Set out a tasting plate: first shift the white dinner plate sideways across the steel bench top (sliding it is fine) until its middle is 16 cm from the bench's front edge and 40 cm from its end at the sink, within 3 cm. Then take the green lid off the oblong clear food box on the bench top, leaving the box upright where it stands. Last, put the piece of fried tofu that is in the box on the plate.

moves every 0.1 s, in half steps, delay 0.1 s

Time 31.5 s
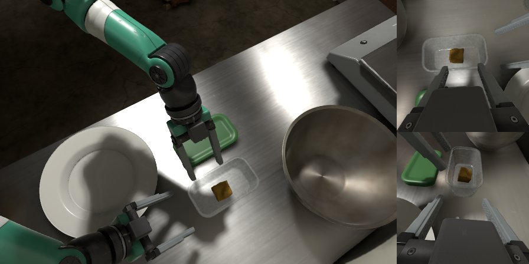C565 R496656274570557543553500415080e413579265 L511649294530582452415500448059e443580359

L551532456507500505500
L529542474511500507500
L513540488511500507500
L505532495
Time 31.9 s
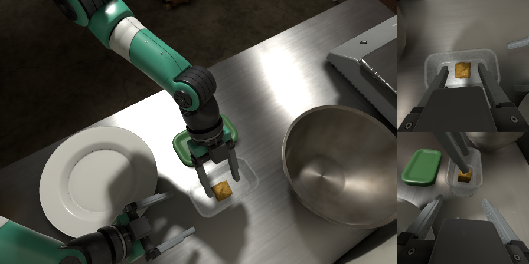C565 R496656274570557543553500415080e413579265 L519654287528585455415500448059e455580350

hold
hold
L500504500
hold
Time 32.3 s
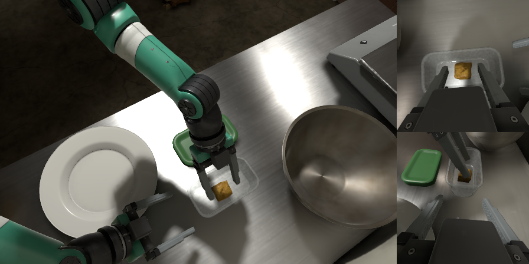C565 R496656274570557543553500415080e413579265 L520657287527586457415500448059e459580347

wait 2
L498504500
L498510500502500502500
L500520500
L502532500504500503500
